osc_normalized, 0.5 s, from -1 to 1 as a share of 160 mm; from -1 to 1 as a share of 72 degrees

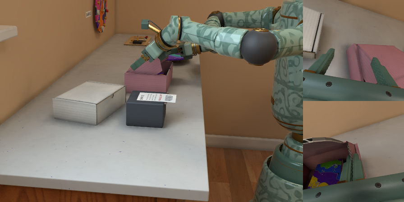R 600 -112 964, 96 -6 -27, -7 -100 -4, 2. L 659 168 993, 63 -48 -61, -37 -88 31, 82. Base. Camera 490 1456 1285, 9 -94 -32, -99 -11 3

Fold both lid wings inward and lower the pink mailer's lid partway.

[0.000, 0.000, 0.000, 0.000, 0.000, 0.000, 1.00, 0.284, -0.441, -0.061, -0.118, 0.214, -0.308, -0.97, 0.000, 0.000, 0.000]
